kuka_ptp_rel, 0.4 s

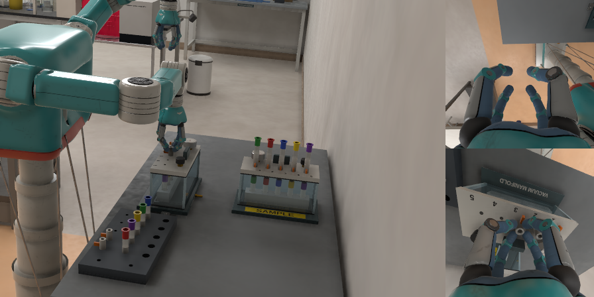R joints 86 28 -73 99 -92 90 -149, 402 -26 971, 1 0 -100, 56 83 0, 17, tips 0 -15 122, 15 0 121, 0 16 122, -16 0 122. L joints 78 106 -50 115 -63 105 -18, 321 439 1169, -1 0 -100, 62 -78 0, 36, tips 0 25 123, 25 0 123, 0 -25 123, -25 0 123. Torso joints 460. Base. Camera 564 -1541 1555, -1 93 -36, 100 4 8

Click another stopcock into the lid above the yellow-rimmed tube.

R: PTP_REL {A1 2.00, A2 3.18, A3 2.55, A4 2.79, A5 3.42, A6 2.44, A7 1.17}
R: GRIP(22.0)
R: SET_thumb({thumb_x 0.0, thumb_y -2.1, thumb_z 0.9})
R: SET_index({index_x 2.9, index_y 0.0, index_z 1.2})
R: SET_middle({middle_x 0.0, middle_y 1.1, middle_z 1.0})
R: SET_ring({ring_x -1.5, ring_y 0.0, ring_z 0.9})
L: PTP_REL {A1 0.05, A2 -0.05, A3 0.04, A4 0.05, A5 0.02, A6 0.05, A7 0.12}
L: GRIP(36.0)
